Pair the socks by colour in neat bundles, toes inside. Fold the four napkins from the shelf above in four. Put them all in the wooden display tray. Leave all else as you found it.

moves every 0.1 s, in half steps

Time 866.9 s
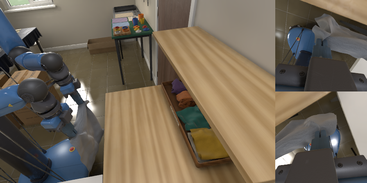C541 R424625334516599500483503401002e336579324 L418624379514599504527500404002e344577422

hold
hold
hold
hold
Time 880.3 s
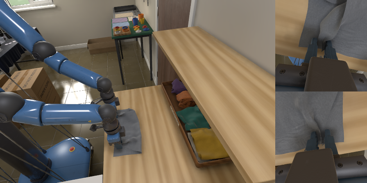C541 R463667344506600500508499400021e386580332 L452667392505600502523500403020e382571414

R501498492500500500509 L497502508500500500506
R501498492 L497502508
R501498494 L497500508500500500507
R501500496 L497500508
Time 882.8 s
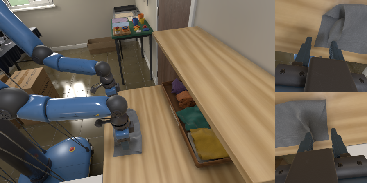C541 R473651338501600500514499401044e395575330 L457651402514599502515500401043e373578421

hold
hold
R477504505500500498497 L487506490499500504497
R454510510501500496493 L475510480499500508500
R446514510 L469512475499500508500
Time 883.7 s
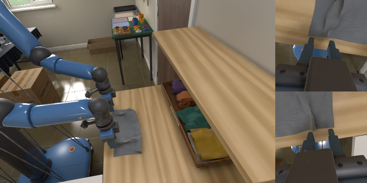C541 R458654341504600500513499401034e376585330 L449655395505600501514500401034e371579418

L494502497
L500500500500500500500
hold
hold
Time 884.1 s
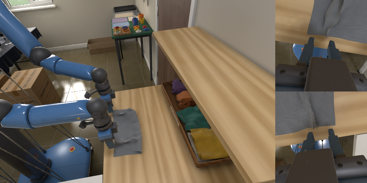C541 R456655341504600500514499401034e375585330 L448655395504600501515501401034e371579418

hold
R498498500
hold
R500498500e498512500 L500498500e498512502
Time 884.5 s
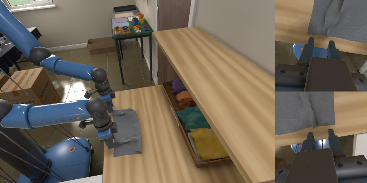C541 R456655341504600500514499401034e375585330 L448655395504600501514501401034e371579418

Re496522499 Le496524501
Re496526499 Le496528501
Re498528500 Le496530501
Re498532500 Le496534501
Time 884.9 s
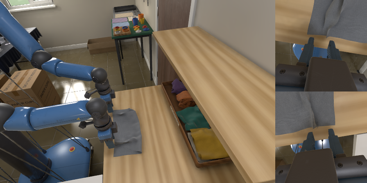C541 R456655341504600500514499401034e374590330 L448655395504600501514501401034e370585419

Re498536500 Le496538501
Re500538500 Le498540502
Re500540500 L500498500e498540500
Re502540500 Le500540500
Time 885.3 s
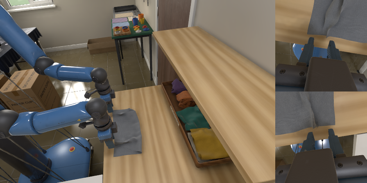C541 R456655341504600500514499401034e374599330 L448655395504600501514500401034e369594419

Re504540501 Le500540500
Re504540501 Le502540500
Re506538501 Le502538498
Re506538501 L500500500e504538499
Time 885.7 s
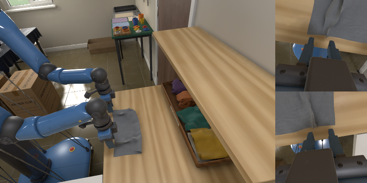C541 R456655341504600500514499401034e375608330 L448655395504600501514500401034e370603419

Re506534501 Le504534499
Re506528501 Le504528499
R500500500e506524501 L500500500e504522499
Re504520501 Le504520499
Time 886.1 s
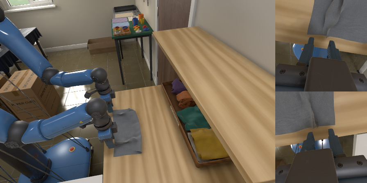C541 R456655341504600500514499401034e376614330 L448655395504600501514501401034e370609418

hold
R500502500e502508500 Le502508498
R500502500
R500500500
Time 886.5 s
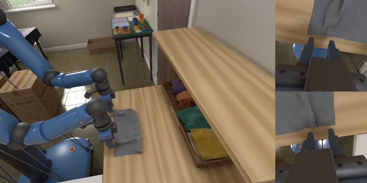C541 R456655341504600500514499401034e377617330 L448655395504600501514501401034e371611418

hold
hold
R517508509500504502496 L521508493500500502500
R536514517500508502492 L542514486
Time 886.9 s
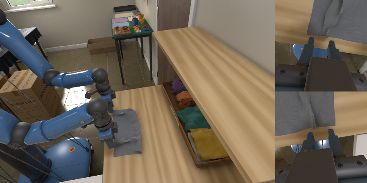C541 R457656342504600500512499401034e379616331 L449656394503600501514501401034e373610418

R544516520500508502500 L553516483499500504500
R544516520499508504489 L553516483499502504497
R544514520499510504500 L551514483500502502500
R538514520500508502500 L545514484500500502500
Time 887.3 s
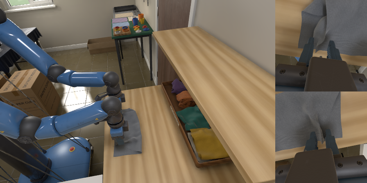C541 R466659346501600499506499400022e389611333 L460659391501600501514501401034e385601414

R521520511500504502500 L526520490
R506528503500502500500 L508526497
R500526500 L500526500
R498522500 L498522500
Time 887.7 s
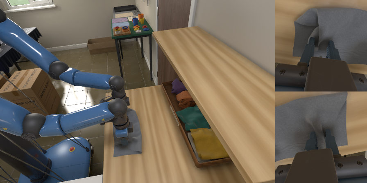C541 R470665348500600499503499400022e392609334 L465665389500600501514501401031e389597413

L498512500
hold
R500500500
hold
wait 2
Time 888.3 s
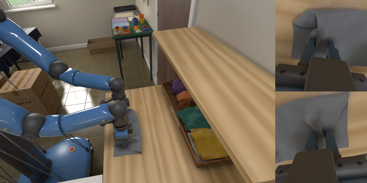C541 R470666348500600499503499400022e391609334 L464666389500600501514501401031e389597413

R500504500 L500504502
R500506500 L500508502
R500506500 L500508502
R500506498500500500505 L500506502500500500505
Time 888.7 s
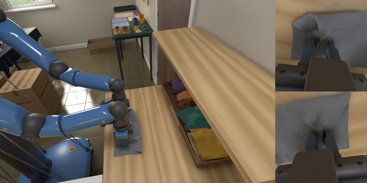C541 R470668348500600499503499400022e391609334 L464668389500600501514501401031e389597413

L500502502
R499502496500500500510 L499502504500500500511
R499502494 L499502508
R499502492500500500513 L499502508500500500508
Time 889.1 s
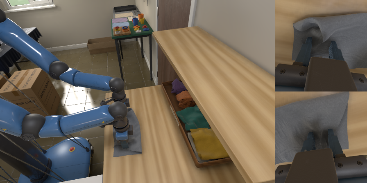C541 R470668347500600499503499400037e391609334 L464668390500600501514501401047e389597413

R501502494 L499502506
R501502494500500500505 L499502506500500500506
R499502494 L499502508
R499502494500500500505 L499502508500500500506
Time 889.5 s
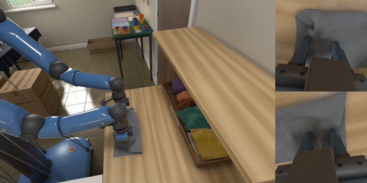C541 R470668346501600500503499400047e391609333 L464668392500600500514500401059e388598414

R499502494 L499502508
R499502494500500502504 L499502508500500500507
R499502494 L499502508
R501502496 L499502506
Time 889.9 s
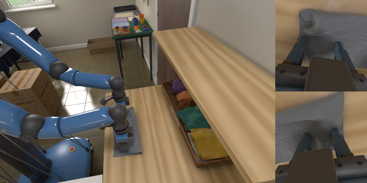C541 R470668345500600500503500400051e391609333 L464668393500600500514500401066e388599415

R501502496 L497502504
hold
L500502502
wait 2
R500482500 L500482500
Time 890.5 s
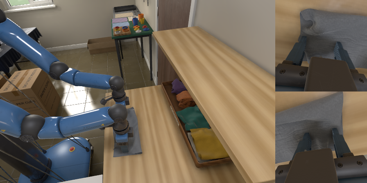C541 R470668344500600500503500400051e391609333 L464668393500600500514500401066e388599415

R496462499500500500503 L496462501500500500497
R482462495500496498500 L481462503
R467474489501492496506 L463474505500500498496
R459478488501490494500 L453478503501500496500
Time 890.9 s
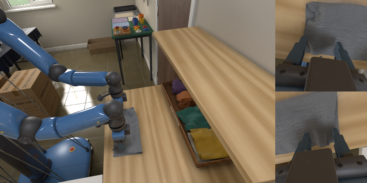C541 R468661343501600500505500400051e387612332 L461661394501600500514500401066e383604416

R457478488501490496509 L453478505501500494500
R459480488501492496500 L455480506501500496500
R463484491501492496500 L459484504500500498500
R477490495 L475490502500500498500
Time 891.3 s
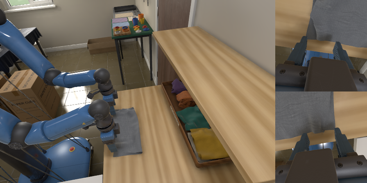C541 R458656341505600501513500401060e377616330 L450656395505600501514500401062e372611418

hold
L500500500
hold
L500500500500500500497
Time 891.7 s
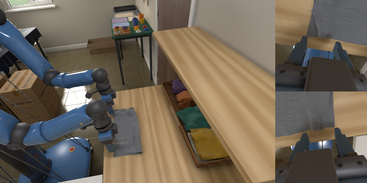C541 R457656340505600501514500401060e377617330 L449656395505600501514500401062e371611419

hold
hold
R505510507500500502492 L498490528501502496495
R512520512499500504485 L496482554499504490495
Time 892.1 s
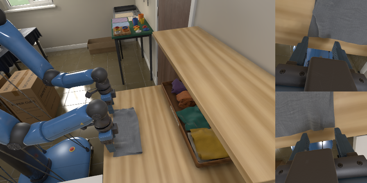C541 R457657341505600501513500401060e377616330 L449655398506600501513500401057e370612420

R514522514497500504500 L495480564500506488500
R512520516497500504478 L495480564502506488497
R512520516499500504500 L495480564502506488500
R510522512499500504500 L495480562502506488500
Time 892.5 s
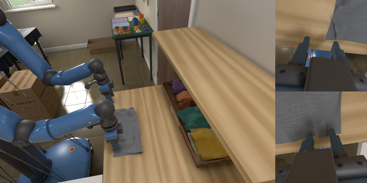C541 R460662344501600499514499401038e382614332 L447650412516599501508499400052e363616426

R507522507 L495478562502506486500
R502522502 L495478562502504488495
R500518500 L495480562502504488500
R498514500 L495480562500506488500
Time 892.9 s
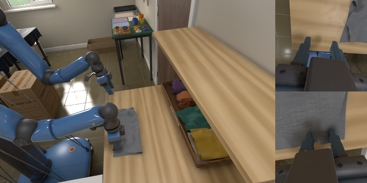C541 R461666345500600499514499401038e383614332 L447646426526597501504499400047e357618430

R500508500 L493478562500506488500
R500506500500500500504 L495478562502504488495
R500504498 L495480560502504488500
R501504496500500500508 L497478562502506488500
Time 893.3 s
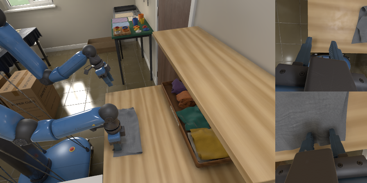C541 R461668345500600499514499401038e383614332 L445641440535594499500499400042e353620434

R501504494 L497478562502506488500
R499504496500500500504 L496482556502504488500
R499502494 L497488534
R499504494500500500504 L498496512500502498497
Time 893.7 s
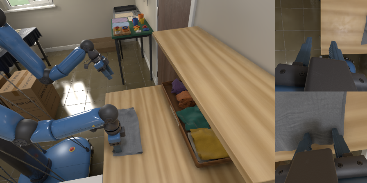C541 R462667344500600499514499401050e383614332 L444637451542591499497500400042e350620437

R499504494 L502498500
R499502494
hold
R501500496
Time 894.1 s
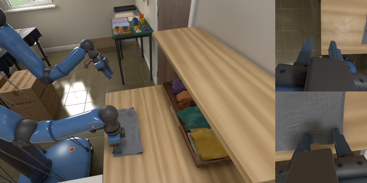C541 R462668343500600500514500401054e382614331 L445637451542591498496500400039e350620437

R500488498
R500476500
R500478500
hold
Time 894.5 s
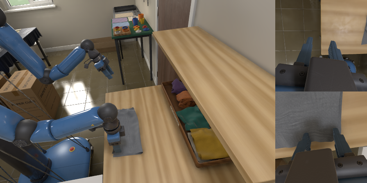C541 R462664343500600500514499401054e383614331 L445637451542591498496500400039e351620437

hold
hold
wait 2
R502500500
hold
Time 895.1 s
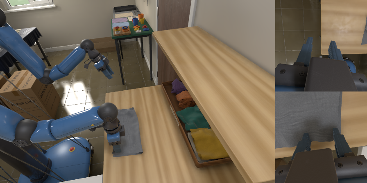C541 R462664343500600499514499401054e383614331 L445637451542591498496500400039e351620437

hold
hold
R519494493500502500495
R538490487502504500490
R547490485504504501500
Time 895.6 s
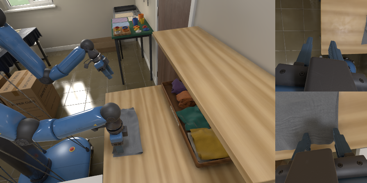C541 R466663342500600500512500401054e387612331 L445637451542591498496500400039e351620437

R542494486502504500500
R525502492
R508514497
R502520500
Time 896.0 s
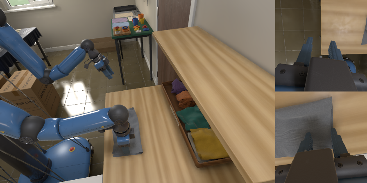C541 R472664340500600501510501401044e393608331 L445637451542591498496500400039e351620437

R502518500
R502510500
R502504500
hold
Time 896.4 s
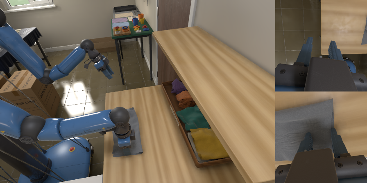C541 R473667340500600501510501401044e393608331 L445637451542591498496500400039e351620437

hold
R492500499502506500500
R486500498502510500500
R486500496500510500500
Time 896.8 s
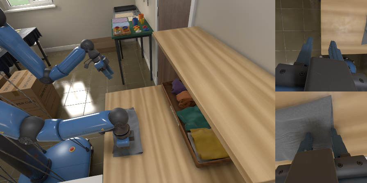C541 R472667339500600502507502400044e392609330 L445637451542591498496500400039e351620437

R488500496500510500500
R492504499
R496508499500502500500
R500508500
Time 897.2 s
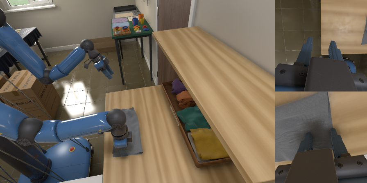C541 R470667339500600502502502400044e390610330 L445637451542591498496500400039e351620437

hold
R500508500
hold
hold
R499508504502500500494
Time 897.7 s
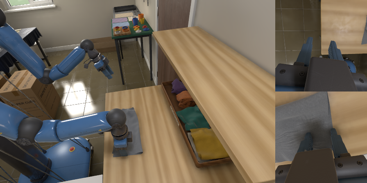C541 R470668339500600501502501400044e390610330 L444637451542591498496500400039e350620437

R499508506502500500490
R499508508502500500490
R499508510502500500490
R498508512502500502492
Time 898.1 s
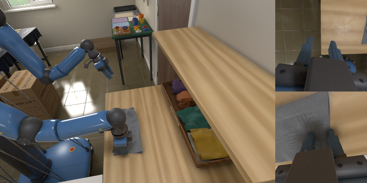C541 R470668340501600502501501400034e390610331 L444637451542591498496500400039e351620437

R498508512502500502490
R499508510500500500490
R499508510
R499508510502498500490
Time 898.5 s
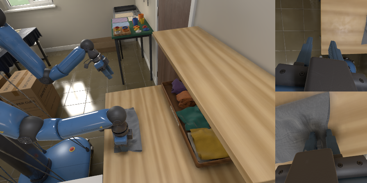C541 R470668342501600501501501400018e390610331 L444637451542591498496500400039e351620437

R499508510502498500490
R497508508502500500492
R497508506502500502492
R497508504502500502495
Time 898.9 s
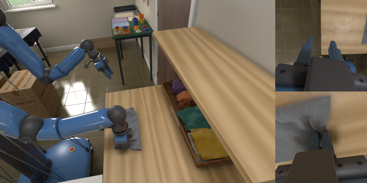C541 R470668344500600502502502400008e390610332 L444637451542591498496500400039e351620437

R498508502500500500495
hold
hold
hold
hold
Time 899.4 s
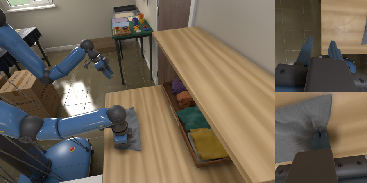C541 R470668344501600502501502400002e390610332 L444637451542591498496500400039e351620437

R497490504496500501500
R497470508492500501500
R498456516492500499500 L500500500
R495456521492500499500
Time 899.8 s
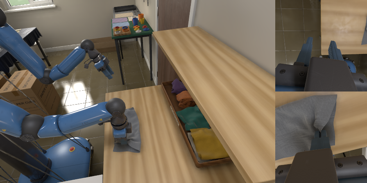C541 R469661346501600496501496400002e390610334 L445637451542591498496500400039e351620437

R494458527490500499500
R493460533490500499500
R492464539490500499500
R494470542492500499500
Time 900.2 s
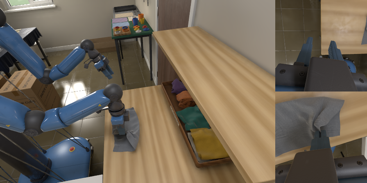C541 R468652354502599489501489401002e390609338 L445637451542591498496500400039e350620437

R496482526
R499494508498500502500
hold
hold
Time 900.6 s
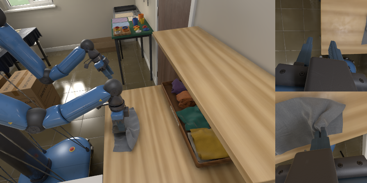C541 R467651356502599487501487401002e391608340 L445637451542591498496500400039e350620437

hold
hold
hold
R506504489504498501500
R514508476506496501500
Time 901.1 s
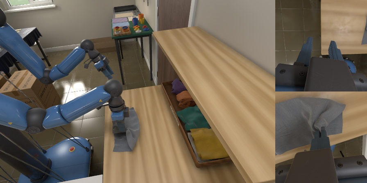C541 R468651355501599488502488401002e392608340 L445637451542591498496500400039e350620437

R518510472508496501500
R520510473508498501500
R518510472508498501500
R518510474508498501500
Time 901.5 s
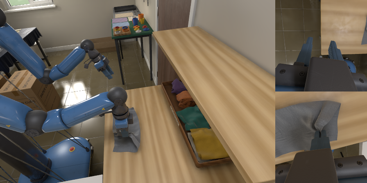C541 R472654349501600494504494400002e394607336 L445637451542591498496500400039e350620437

R511518479506498501500
R506526487504498499500
R502530488504500501500
R501528492504500501500
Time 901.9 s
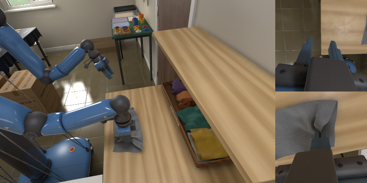C541 R474659345500600499505499400002e395607334 L445637451542591498496500400039e350620437

R492520499
R481516507
R478512511
R480508511
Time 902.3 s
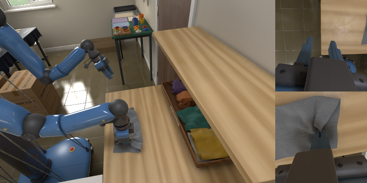C541 R471663346500600499505499400002e392609333 L445637451542591498496500400039e350620437

R487506508
hold
hold
hold
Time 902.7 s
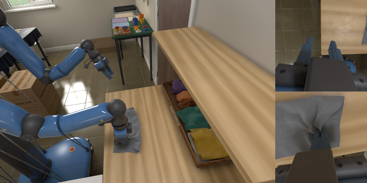C541 R469664347500600499505499400002e391610334 L445637451542591498496500400039e350620437

R499502504
R499506508
R499508510
R499510510
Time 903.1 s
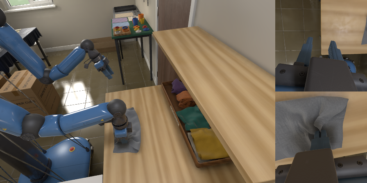C541 R469666349500600499505499400002e391609334 L445637451542591498496500400039e350620437

R497512506
R498512502500500500506
R501508496
R501504492500500500513
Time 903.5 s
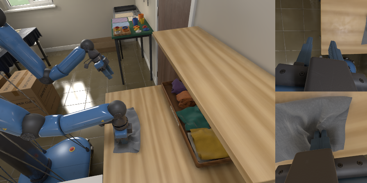C541 R469668349500600499505499400011e390609334 L445637451542591498496500400039e350620437

R499504490
R499504490500500500508
R499504490
R499504490500500500508
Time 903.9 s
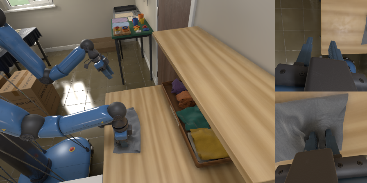C541 R469668347500600500505500400030e390610334 L444637451542591498496500400039e350620437

R499504490
R499504490500500500508
R497504490
R497504490500500502508
